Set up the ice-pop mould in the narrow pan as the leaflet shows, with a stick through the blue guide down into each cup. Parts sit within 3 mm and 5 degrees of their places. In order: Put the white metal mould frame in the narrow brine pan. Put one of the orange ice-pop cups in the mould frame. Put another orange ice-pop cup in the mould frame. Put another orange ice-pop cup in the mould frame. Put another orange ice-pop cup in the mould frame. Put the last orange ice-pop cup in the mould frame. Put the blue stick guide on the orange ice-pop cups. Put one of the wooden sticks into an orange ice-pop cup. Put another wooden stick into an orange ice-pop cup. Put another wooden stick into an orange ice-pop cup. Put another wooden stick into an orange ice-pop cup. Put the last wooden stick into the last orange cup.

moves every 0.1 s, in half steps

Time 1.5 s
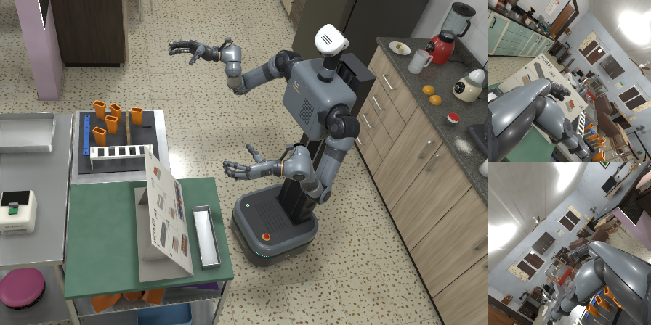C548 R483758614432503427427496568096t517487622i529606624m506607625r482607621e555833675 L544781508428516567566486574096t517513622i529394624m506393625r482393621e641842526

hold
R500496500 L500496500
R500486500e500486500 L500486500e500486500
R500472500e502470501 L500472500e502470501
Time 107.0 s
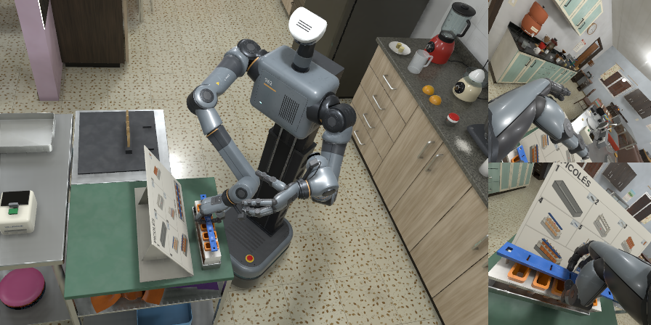C548 R526838472499600499400499498008t517528608i525561609m506545564r486543556e507752544 L550747446408516536534486593096t517513622i529394623m506393625r482393621e633808499

R500512500
R501516501
R501518501
R500516500
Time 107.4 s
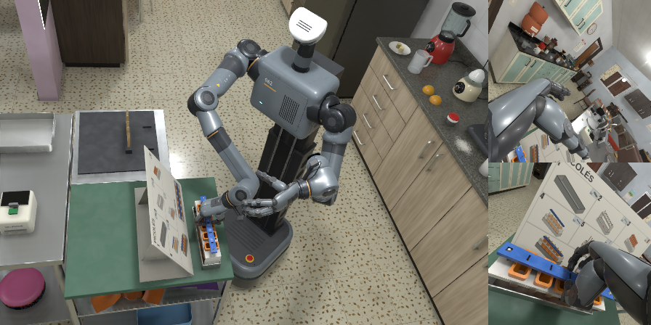C548 R526840473499600499400499498008t517528608i525561609m506545564r486543556e508754544 L550747446408516536534486593096t517513622i529394623m506393625r482393621e633808499

R500510500
R500506500
hold
hold
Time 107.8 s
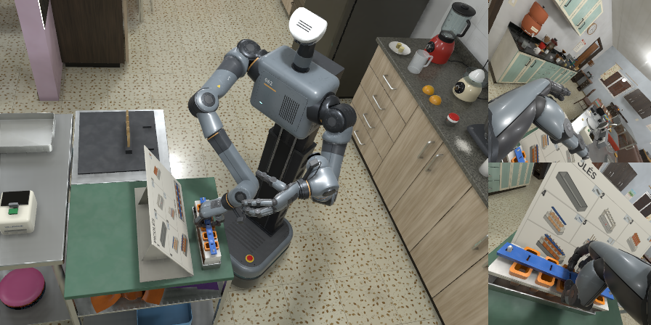C548 R527843472499600499400499498008t517528608i525561609m506545564r486543556e509756544 L550747446408516536534486593096t517513622i529394623m506393625r482393621e633808499

hold
Rt501503499i500495498
Rt501500500i500499500
R499500501499500501500t500499500i500501500
Rt500498500i500502500
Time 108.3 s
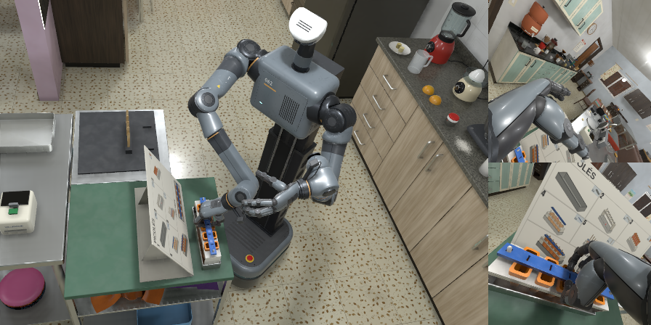C548 R526843472498600498400498498010t518527608i525562610m506545564r486543556e509756544 L550747446408516536534486593096t517513622i529394623m506393625r482393621e633808499

Rt500497499i500502499
Rt500497500i500503500
Rt500492501i501509499m500499504r500498504
R500496500t500494501i501509500m500500506r500497506
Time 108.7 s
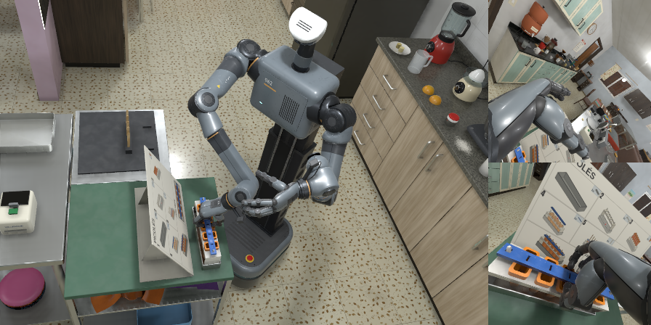C548 R526843472498600498400498498016t518523608i526567609m506545565r486543557e509756544 L550747446408516536534486593096t517513622i529394623m506393625r482393621e633808499

R501486501t500496500m500500506r500498507
R501474501501500499500m500500506r500499506
R500470500m500499505r500500504e493478501
R500472500r500500503e494478500
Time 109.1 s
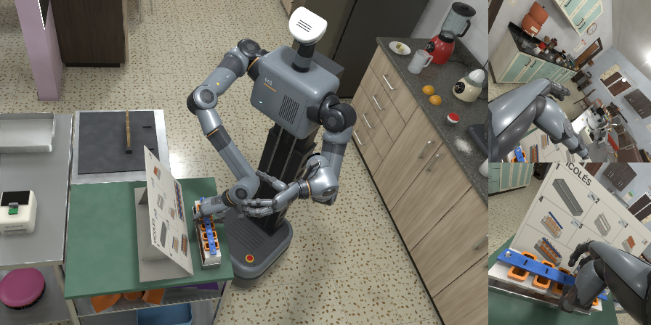C548 R526837473499600498400499498023t517519608i526573609m506544573r487540565e507753544 L550746446408516536534486593096t517513622i529394623m506393625r482393621e633808499

R500482500m500500502
Rm500500501
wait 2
Rt500500501i500501502
Rt499496507i500508509
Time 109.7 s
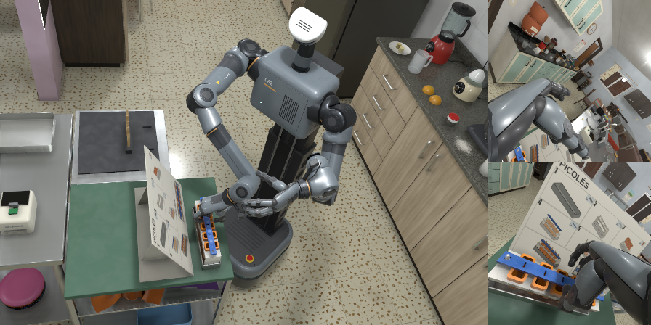C548 R526836473499600499400499498023t517519608i526573610m506544575r487540566e507751544 L550747446408516536534486593096t517513622i529394623m506393625r482393621e633808499

Rt499484514i501519515
Rt500473513i502525512
Rt501475507i502519505
hold
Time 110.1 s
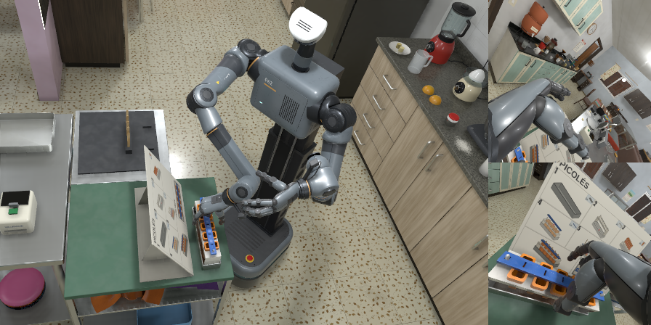C548 R526836473499600499400499498061t517494623i528600625m506544575r487540566e507751544 L550747446408516536534486593096t517513622i529394623m506393625r482393621e633808499

Rt500493499i500505499
hold
R500500500
Ri500501500
hold
Re495520507
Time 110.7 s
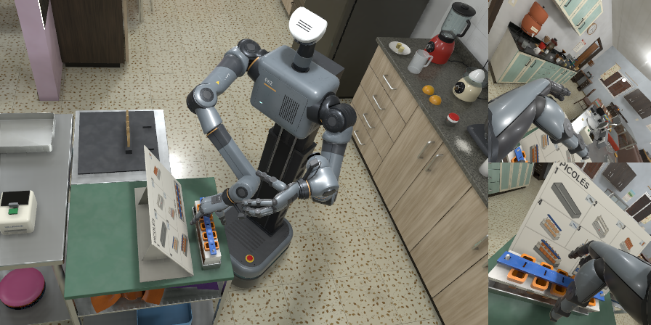C548 R526836472499600499400499498071t517487622i529605624m506544575r487540566e507751544 L550747446408516536534486593096t517513622i529394623m506393625r482393621e633808499

Re491552517
Re492578527
R499502501e500582527
Re509578527
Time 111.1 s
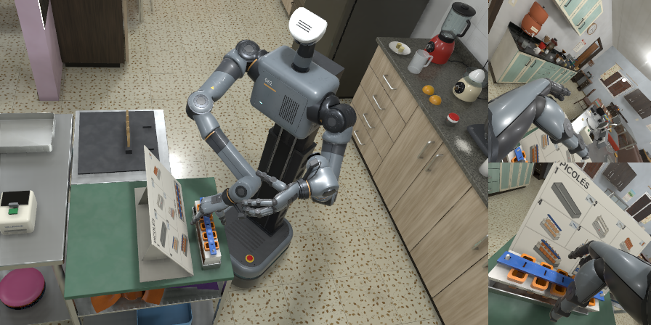C548 R526836472499600499400499498070t517487622i529604624m506544575r487540566e506765549 L550747446408516536534486593096t517513622i529394623m506393625r482393621e633808499

R501502501e520580525
Re527578527
Re534572525
Re540566523
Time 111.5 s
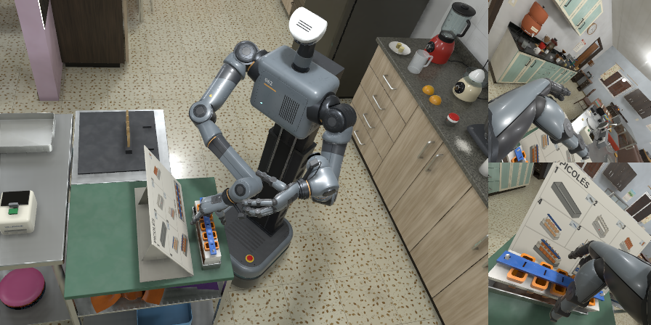C548 R526836472499600499400499498070t517487622i529604624m506544575r487540566e511781555 L550747446408516536534486593096t517513622i529394623m506393625r482393621e633808499

R500502500501500501500e547562522
R501502501e552556520
R501502501e556550519
Re559542519
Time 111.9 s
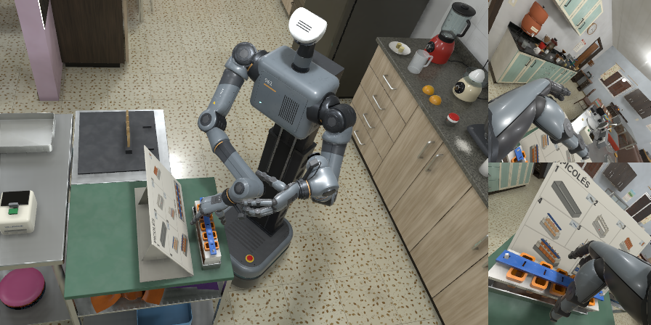C548 R526836472499600499400499498070t517487622i529604624m506544575r487540566e522793559 L550747446408516536534486593096t517513622i529394623m506393625r482393621e633808499

R500492503499498501500t500511502i500495501e546530515
R497474508t500516502i499489501e517516512
R489462526500494503500t500516501i499489500
R475466556500486503500t500511500i499492499
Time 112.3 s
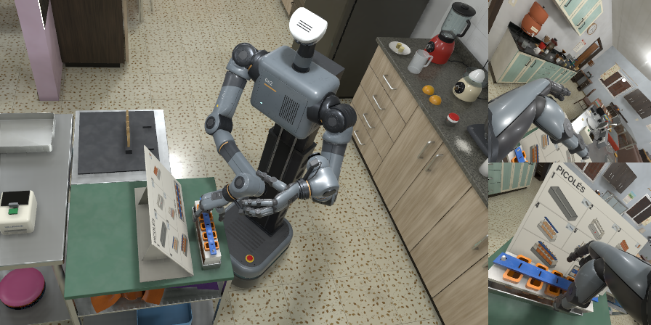C548 R525831475498600499400498496050t517502624i528593626m506544575r487540566e526798562 L551747446408516536534486593096t517513622i529394623m506393625r482393621e633808499

R461478579500478506500t500510499i500492499
R454490594500476506500t500512500i499489500
R454496600501474504500t500514500i499488500e435520606
R455498599503474506500t500511500i499488500e438508612
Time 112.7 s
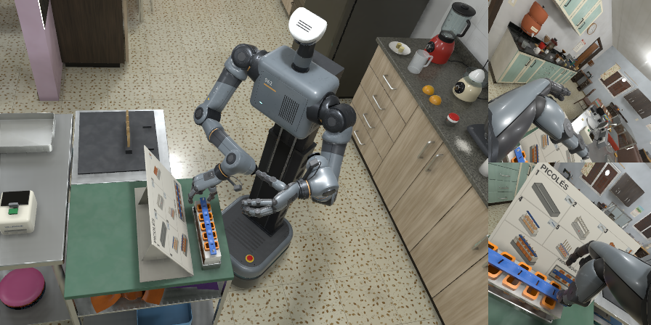C548 R516828494495600497403495478030t517516624i527581625m506544575r487540566e513805583 L550746446408516536534486593096t517513622i529394623m506393625r482393621e633808499

R455498596503474506500t500507500i499488500e444498617
R455498596501476504500t500506500i499489500e450490623
R454498597500476506500t500502500i500495500e455478628
R454498600500474506500t500502500i500496500e461462634
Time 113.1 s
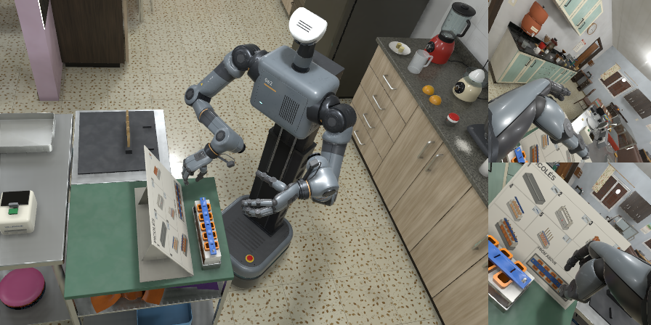C548 R506827515491600496409491460016t517524624i525568625m506544575r487540566e502802610 L550747446408516536534486593096t517513622i529394623m506393625r482393621e633808499

R452496599501474504500e468446639
R450496596503476506500t500505499i499493499m500500499r500500499e476428639
R447496593501476507500t499500500i500499500m500500501r500500501e483404638
R444498590500474506500t500501500i500501500m500500501e489376633
